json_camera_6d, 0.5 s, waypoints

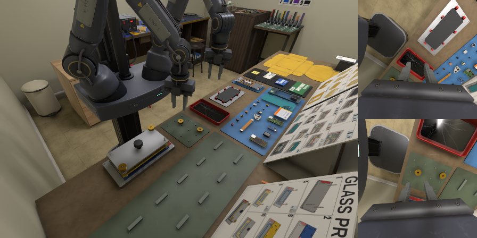R 2 -55 712, -1 76 65, 94 23 -25, 35. L 168 -204 802, -1 76 65, 99 11 -11, 35. Base. Camera 533, 1 -76 -65
{"right": {"position": [0.002, -0.055, 0.712], "rotation": [0.339, -0.610, 0.716, 0.940, 0.232, -0.249], "gripper": 0.035}, "left": {"position": [0.168, -0.204, 0.802], "rotation": [0.152, -0.637, 0.756, 0.988, 0.110, -0.107], "gripper": 0.035}, "base": [0.000, 0.000, 0.000]}

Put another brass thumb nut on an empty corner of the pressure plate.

{"right": {"position": [0.010, -0.025, 0.751], "rotation": [0.252, -0.627, 0.737, 0.968, 0.172, -0.184], "gripper": 0.035}, "left": {"position": [0.196, -0.223, 0.818], "rotation": [-0.119, -0.645, 0.755, 0.993, -0.070, 0.097], "gripper": 0.035}, "base": [0.000, 0.000, 0.000]}
